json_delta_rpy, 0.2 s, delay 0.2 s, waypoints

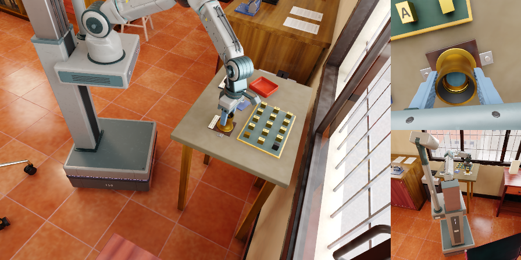R 595 -322 849, 1 0 -100, -59 -81 0, 49. Base. Camera 423 -1013 1516, 5 68 -73, 100 2 9

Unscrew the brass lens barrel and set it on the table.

{"arm": {"position": {"x": 0.0, "y": -0.2, "z": -0.2}, "rotation": {"roll": 0.0, "pitch": 0.0, "yaw": 23.3}, "grip": 0.35}}
